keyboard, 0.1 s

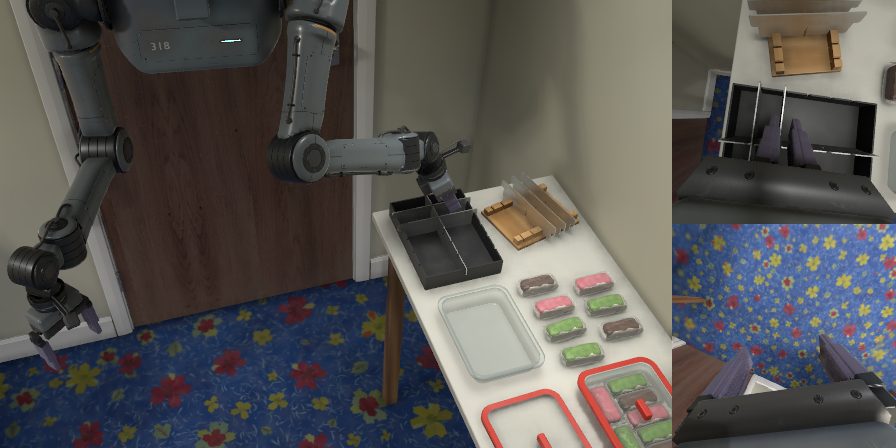R -525 1279 968, 12 99 -6, -59 2 -80, 94. L 260 1338 1423, 43 90 10, 23 0 -97, 16. Base. Camera 1429, -1 70 71, 100 1 0

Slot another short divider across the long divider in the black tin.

L> d10 r2 w1 e4
